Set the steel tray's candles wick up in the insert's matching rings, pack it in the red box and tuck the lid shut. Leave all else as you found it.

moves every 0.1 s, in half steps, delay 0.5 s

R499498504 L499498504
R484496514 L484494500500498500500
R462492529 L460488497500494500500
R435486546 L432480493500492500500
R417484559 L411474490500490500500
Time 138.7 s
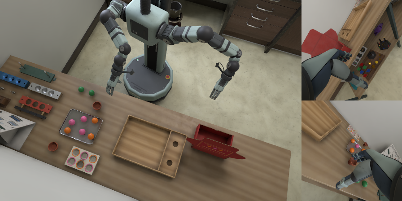C565 R453800408500600500446500416081t513490603i518589604m503590605r489590602e444735491 L612804407500600500554500584081t513510603i518411604m503411605r489410602e581727457

R408482566 L401472487500486500500
R406482566 L401472487500486500500
R408482566 L403472487500486500500
R412482565e422492566 L403472487500486500500
R410480567500498500500 L401472487500486500500
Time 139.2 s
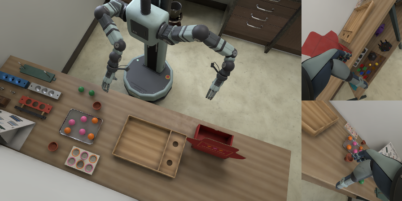C565 R444798415500600500446500416081t513490603i518589604m503590605r489590602e436732495 L602802406500600500550500586081t513510603i518411604m503411605r489410602e573723455

R406482566 L397472486500486500500
R408482566 L403472487500488500500
R409482564 L409474488498488500500
R411482565 L425480490498490500500
R413482563500500500500 L444484494500492500500
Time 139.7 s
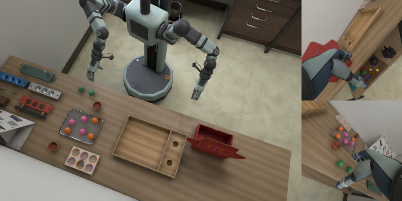C565 R420794432500600500446500416081t513490603i518589604m503590605r489590602e414726512 L576794401500600500538500592081t513510603i518411604m503411605r489410602e547714455

R428484553 L468490498
R446488539
R471492522e485514522
R489496509
L502500500
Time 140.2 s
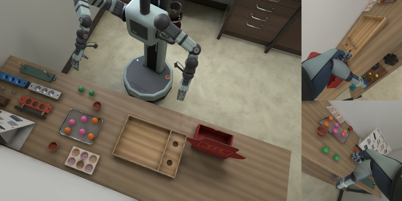C565 R395789448500600500446500416081t513490603i518589604m503590605r489590602e399726533 L553788398501600500528500596081t513510603i518411604m503411605r489410602e522712461

hold
hold
hold
R502498502 L502498502
R504498503 L501498504
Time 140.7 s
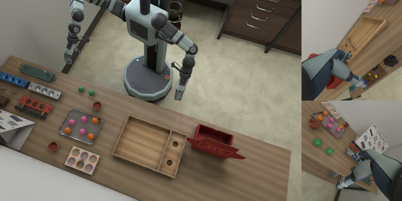C565 R385787455500600500446500416081t513490603i518589604m503590605r489590602e393730544 L550787397500600500527500596081t513510603i518411604m503411605r489410602e518713463

hold
L502498502
hold
R502498502
B500500499
B501502494
R500498502 B502506486
B504510475
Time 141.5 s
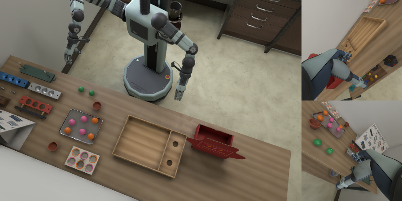C565 R385787456500600500446500416081t513490603i518589604m503590605r489590602e393729543 L550787398500600500527500596081t513510603i518411604m503411605r489410602e518712463

B506514465
B509517455
L502500500500498500500 B510521447
B511523440
B512526433
B514528427
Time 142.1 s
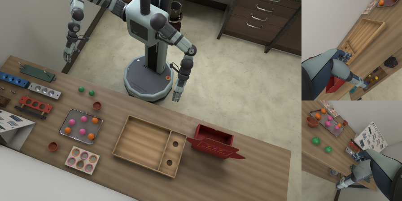C565 R383787459500600500443500418081t513490603i518589604m503590605r489590602e395729546 L546787394500600500531500595081t513510603i518411604m503411605r489410602e517712461

B515530422
B516531419
B516531418
B516532417
B516531417
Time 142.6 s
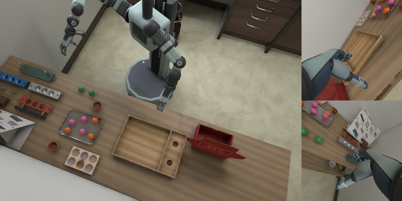C565 R375787476500600500426500433081t513490603i518589604m503590605r489590602e408729559 L519787376500600500551500586081t513510603i518411604m503411605r489410602e504713447

B516531418
B515530421
B514528427
B513526433
B512524438
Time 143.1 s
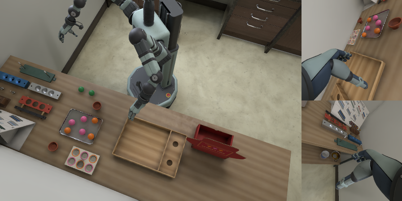C565 R370787500500600500409500457081t513490603i518589604m503590605r489590602e426729571 L479787363500600500574500567081t513510603i518411604m503411605r489410602e485713435

B510521445
B508517454
B506514464
B505511473
B503507483
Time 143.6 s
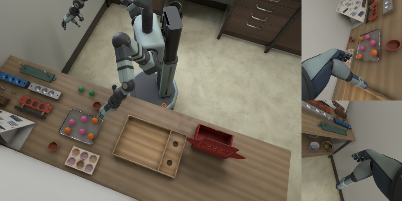C565 R372787521500600500402500481081t513490603i518589604m503590605r489590602e441729575 L443787361500600500588500547081t513510603i518411604m503411605r489410602e469713430

hold
hold
hold
hold
hold
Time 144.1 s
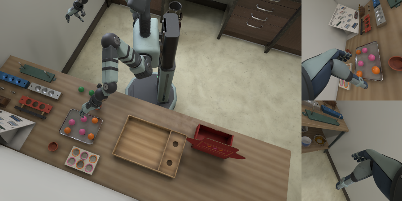C565 R376787534500600500400500498081t513490603i518589604m503590605r489590602e454729577 L419787365500600500595500532081t513510603i518411604m503411605r489410602e456712428

hold
hold
Li501500500r500507501
Lm501500500r500532497
Li502500500m502500500r501553476
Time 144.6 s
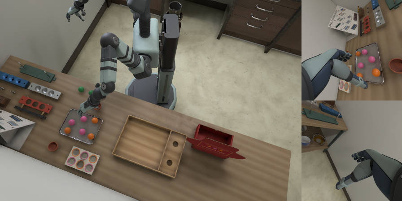C565 R376787535500600500400500498081t513490603i518589604m503590605r489590602e454729577 L419787365500600500595500531081t513510603i518411604m503411605r489410602e456712428

Lr502546460
Lr501523459
hold
Lr501499491
Lr501499497
